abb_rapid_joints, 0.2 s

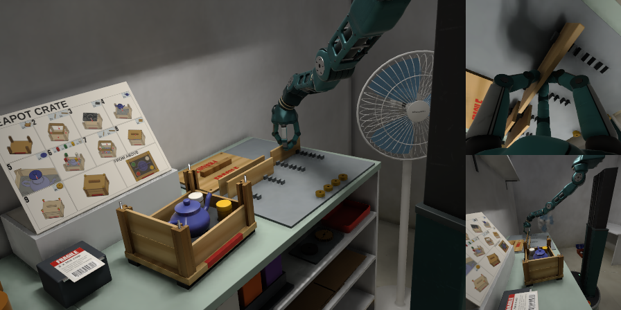R joints 16 45 29 29 -42 133, 634 -125 58, 0 0 -100, -97 -25 0, 7, tips 0 -15 152, 9 5 150, -9 5 150. Torso joints 838. Base. Camera -505 752 619, 81 -46 -37, -53 -84 -11
MoveAbsJ [16.4,44.7,29.4,29.4,-42.5,132.7], vmax, fine, tool0;
g_MoveTo 7.0;
Set_thumb [0.0,-14.7,152.1];
Set_index [9.0,5.2,150.1];
Set_middle [-9.0,5.2,149.8];
Set_torso [837.8];
Set_base [0.0,0.0,0.0];

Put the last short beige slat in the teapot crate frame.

MoveAbsJ [16.4,44.6,29.6,29.3,-42.6,132.8], vmax, fine, tool0;
g_MoveTo 0.0;
Set_thumb [0.0,3.7,142.2];
Set_index [-7.1,-3.7,140.2];
Set_middle [7.0,-3.6,139.9];
